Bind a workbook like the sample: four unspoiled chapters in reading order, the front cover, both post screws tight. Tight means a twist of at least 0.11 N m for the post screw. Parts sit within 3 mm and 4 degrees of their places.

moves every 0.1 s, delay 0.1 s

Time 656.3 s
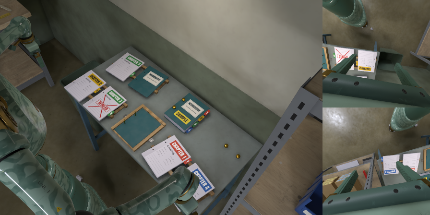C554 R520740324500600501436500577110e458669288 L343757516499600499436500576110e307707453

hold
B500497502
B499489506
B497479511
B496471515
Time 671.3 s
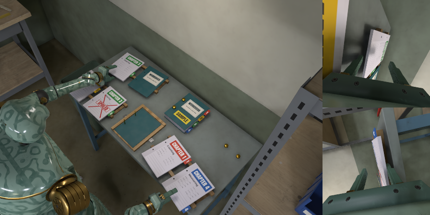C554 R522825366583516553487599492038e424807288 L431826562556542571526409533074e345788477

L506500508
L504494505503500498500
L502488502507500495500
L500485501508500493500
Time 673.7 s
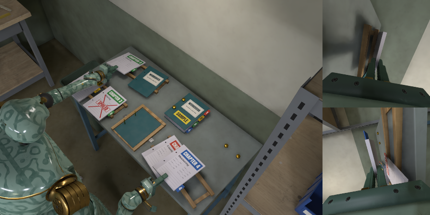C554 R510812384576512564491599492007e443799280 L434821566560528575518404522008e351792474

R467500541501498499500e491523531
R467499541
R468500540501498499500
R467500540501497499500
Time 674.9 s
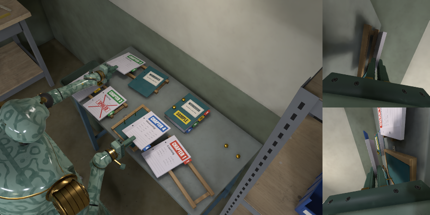C554 R469813435573510568494600493007e423818324 L434821566560528575518404522007e351792474

R476501527501498499500e499500524
R481502521e508500518
R485504516e511500515
R489503511e508499511
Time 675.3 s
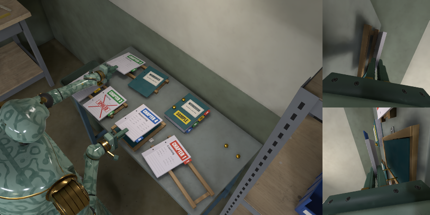C554 R460814446571509570494600493007e421818335 L434821566560528575518404522007e351792474

R494501505e505500505
Re503500501
hold
hold
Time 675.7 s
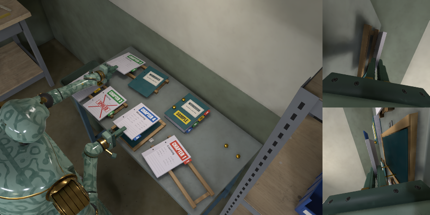C554 R458815449571509570494600493007e423818338 L434821566560528575518404522007e351792474

hold
hold
L499498499
R500499499501500499500
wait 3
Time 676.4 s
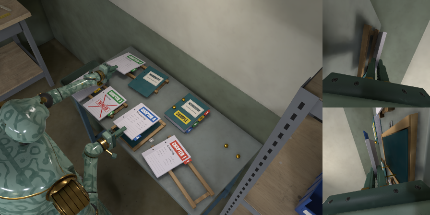C554 R458815449571509570494600493007e424818338 L434821565560528575518404522007e350792474

R501501500501501500500
R501503499502501501500
R501504499
R500505499
R500505499501500499500
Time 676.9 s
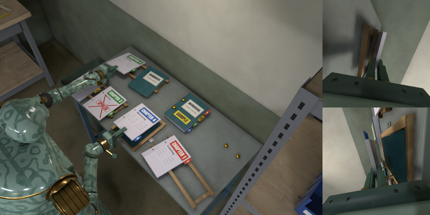C554 R458816449571509570493600495007e424818338 L434821565560528575518404522007e350791474

R500505499
R500504499
R500504500
R499505500
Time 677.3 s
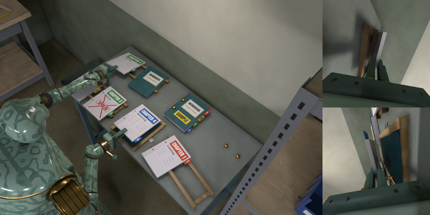C554 R458819448571508570493600495007e424818338 L434821565560528575518404522007e350791474

R499505499
R500505499
R500505499
R500504500
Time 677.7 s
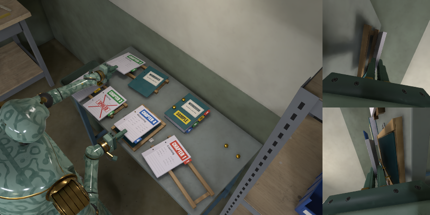C554 R458822448571508570493600495007e424818338 L434821565560528575518404522007e350792474

R499504499
R500506499
R500505500
R500505500
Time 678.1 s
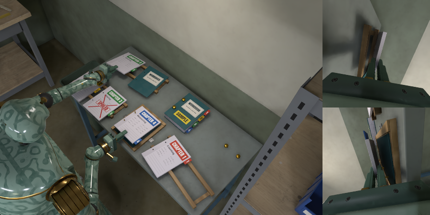C554 R458824448571508570493600495007e424818338 L434821565560528575518404522007e350792474

R499504499
R500504499
R500505499
hold
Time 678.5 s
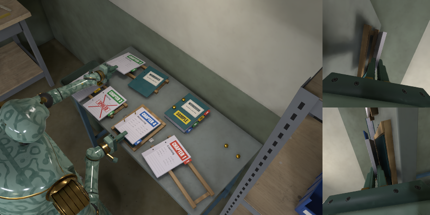C554 R458826448571508570493600495007e425818338 L434821565560528575518404522007e350792474

hold
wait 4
R499498499
hold
hold
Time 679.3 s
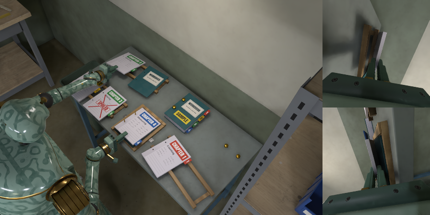C554 R458827448571508570493600495007e425818338 L434821565560528575518404522007e350792474

hold
Re505500501
Re516500502
Re525499504
R501499500500500500514e528498505
